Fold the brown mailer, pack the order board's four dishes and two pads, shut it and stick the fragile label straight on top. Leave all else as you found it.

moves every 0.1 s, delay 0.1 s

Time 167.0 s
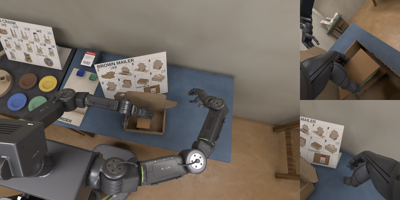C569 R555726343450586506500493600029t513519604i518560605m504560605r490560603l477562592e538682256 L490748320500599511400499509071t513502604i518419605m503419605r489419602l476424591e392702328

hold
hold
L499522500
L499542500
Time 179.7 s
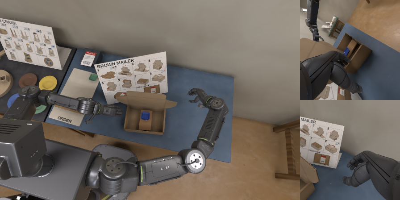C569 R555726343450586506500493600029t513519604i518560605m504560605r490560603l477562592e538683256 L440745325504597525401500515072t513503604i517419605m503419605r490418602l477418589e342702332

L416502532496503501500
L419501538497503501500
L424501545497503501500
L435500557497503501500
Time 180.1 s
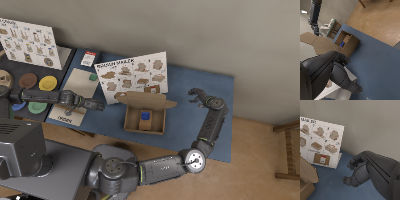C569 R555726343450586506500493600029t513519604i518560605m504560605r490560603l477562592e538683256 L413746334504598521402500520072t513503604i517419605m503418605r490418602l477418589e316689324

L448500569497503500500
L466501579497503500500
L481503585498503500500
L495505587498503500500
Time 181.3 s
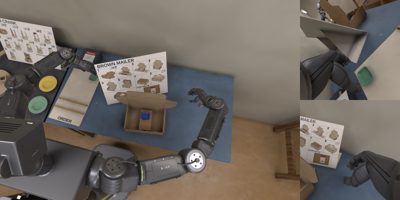C569 R555726344450586506500493600029t513519604i518560605m504560605r490560603l477562592e538682256 L397751397504599513404500530072t513503604i517419605m503418605r490418602l477418589e340687338

L499500500
L500500500500500500500
hold
hold
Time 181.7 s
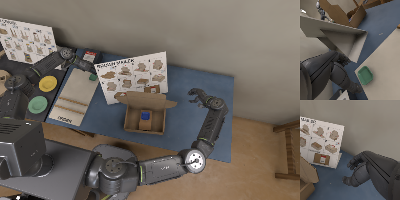C569 R555726343450586506500493600029t513519604i518560605m504560605r490560603l477562592e538683256 L397751398504599513404500529072t513503604i517419605m503418605r490418602l477418589e341687338

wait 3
L498499499
hold
L498499498
hold
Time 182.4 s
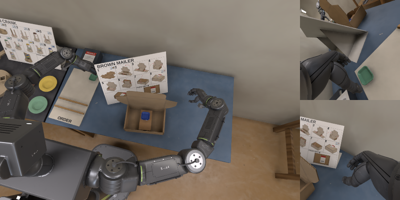C569 R555726343450586506500493600029t513519604i518560605m504560605r490560603l477562592e538683256 L397751398504599513404500530072t513503604i517419605m503418605r490418602l477418589e341687338

hold
hold
L500525499500502500500
L500548498500504500500
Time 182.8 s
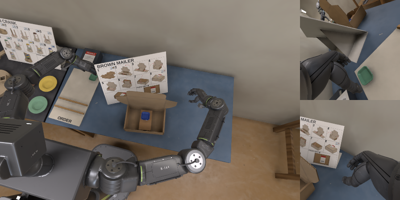C569 R555726343450586506500493600029t513519604i518560605m504560605r490560603l477562592e538683256 L397751398504599513404500530072t513503604i517419605m503418605r490418602l477418589e341687338

L500554497500504500500
L500543497t500497500i500502500m500503500r500502500l500510503
L499525497t500491500i500508500m500509500r500508500l500512503
Lt500488500i500511500m500513500r500511500
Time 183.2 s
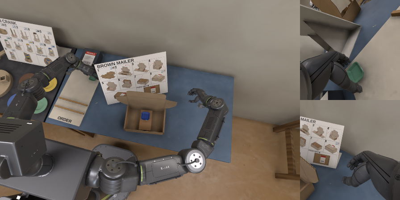C569 R555726344450586506500493600029t513519604i518560605m504560605r490560603l477562592e538683256 L397767397505599513406500533069t513502604i517420605m503420605r490419602l477423591e350695338

Lt500489500i500511500m500507500r500511500
Lt500495500i500502500m500501500r500506500
Lt500492500i500504500m500502500r500505500l500502500
L499499499m500504500
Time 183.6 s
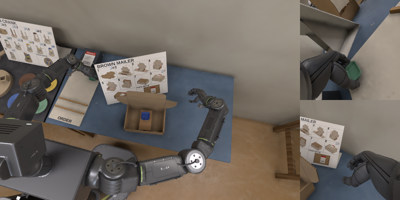C569 R555726343450586506500493600029t513519604i518560605m504560605r490560603l477562592e538683256 L397768397505599513406500533051t513491605i517428605m503428605r490431602l477430592e353696337

L499489500t500492500i500506500r500503500l500503500
L499476498t500492499i500506500m500504500r500501500
L497457489r500502500l500502500e458478500
L494446475500499500500t499491499e441472495
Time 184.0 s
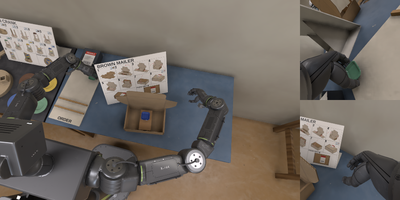C569 R555726344450586506500493600029t513519604i518560605m504560605r490560603l477562592e538683256 L397764397504599513406500533047t513490605i517430605m503430605r489432602l477433592e350695337

L490451454500497500500e428473484
L487464435499495499500e426476475
L486477422499494499500
L488484417498494499500
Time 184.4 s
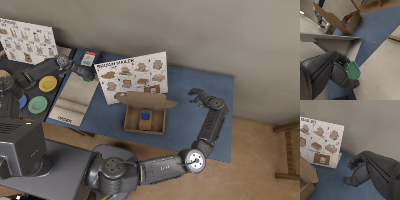C569 R555726343450586506500493600029t513519604i518560605m504560605r490560603l477562592e538683256 L394750383503599515404498530047t513490604i517430605m503430605r489432603l476434592e329686333

L496489415498494499500
L506492416498495499500
L519495418499495499500
L531497423499494499500
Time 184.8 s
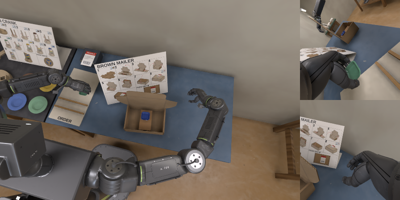C569 R555726343450586506500493600029t513519604i518560605m504560605r490560603l477562592e538683256 L394747357502599515403499523047t513490604i517430605m503430605r489432603l476434592e311681323

L546498434499494499500
L559499445499494499500e532520521
L569499455499494499500
L574499461499494498500
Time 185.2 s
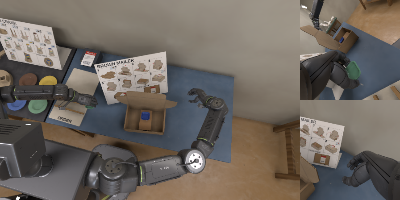C569 R555726343450586506500493600029t513519604i518560605m504560605r490560603l477562592e538683256 L409747337501599514401499517047t513490604i517430605m503430605r489432603l476434592e313684323

L576498464500494498500
L576498466500495498500
L577498468500496499500
L577498469e583525510
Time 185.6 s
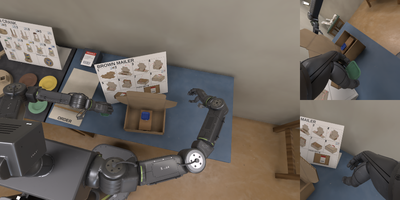C569 R555726343450586506500493600029t513519604i518560605m504560605r490560603l477562592e538683256 L434747326501599514401499511047t513490604i517430605m503430605r489432603l476434592e333695332

L578498471e585519504
L578499472e585514498
L579499473
L579500476
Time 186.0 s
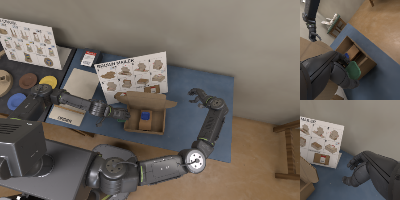C569 R555726343450586506500493600029t513519604i518560605m504560605r490560603l477562592e538682256 L460746317501599513400499509047t513490604i517430605m503430605r489432603l476434592e360703334

L579502480
L575505485501500499500
L554505491
hold
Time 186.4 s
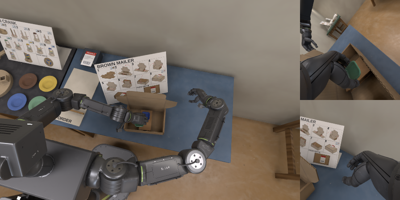C569 R555726343450586506500493600029t513519604i518560605m504560605r490560603l477562592e538683256 L485748311500599513400499509047t513490604i517430605m503430605r489432603l476434592e387704329

hold
L501500500
hold
hold
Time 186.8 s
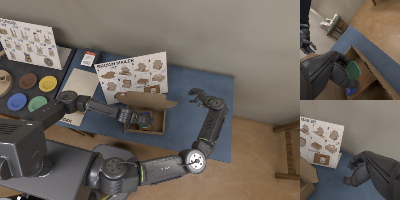C569 R555726343450586506500493600029t513519604i518560605m504560605r490560603l477562592e538682256 L490748311501599514400500509047t513490604i517430605m503430605r489432603l476434592e393704326

L500517501
L499533502
L498537502
L498529501t500494500i500503500
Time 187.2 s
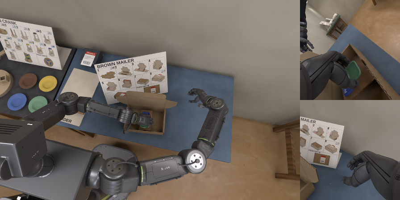C569 R555726343450586506500493600029t513519604i518560605m504560605r490560603l477562592e538683256 L490754311501599514400500509047t513490604i517430605m503430605r489432603l476434592e393706325

L498517500t500498500i500501500m500501500r500501500
Lt500501500i500499500m500499500r500499500l500499500
Lt500501500i500498500m500498500r500498500l500498500
Lt500501500i500498500m500498500r500497500l500497500
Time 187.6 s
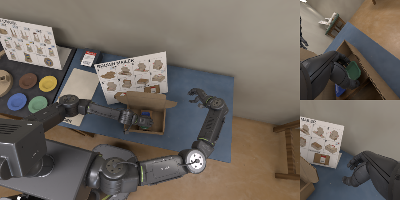C569 R555726343450586506500493600029t513519604i518560605m504560605r490560603l477562592e538683256 L490760311501599514400500509050t513491605i517429605m503429606r489432603l476433592e393709323

Lt500502500i500497500m500497500r500497500l500497500
Lt500507500i500494500m500494500r500493500l500493500
Lt500509500i500491500r500492500l500491499
Lt500509500i501491500
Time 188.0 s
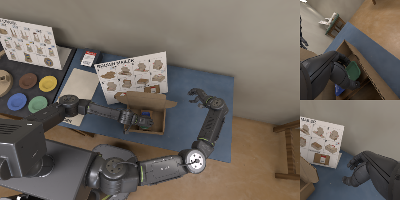C569 R555726343450586506500493600029t513519604i518560605m504560605r490560603l477562592e538683256 L490760311501599514400500509058t513495605i517426606m503424606r489426603l476426592e393709323

Lt500503500i501494500l501496499
L498495500t500499500e501495503
L492473503e495486513
L482450507499499500500i500502500
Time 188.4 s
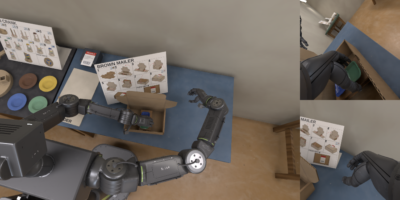C569 R555726343450586506500493600029t513519604i518560605m504560605r490560603l477562592e538683256 L490760312501599514400500509067t513500605i518418606m503422605r489422603l477422591e393709323

L462442512494493499500i500504500
L443448515488485498500t500498500i500501500m501503500r500502500l500503501
L426461516484479498500t500493500i500505500m501508500r500507500l500508501
L417472517482476498500t500489500i500510500m500512500r500511500l500512501
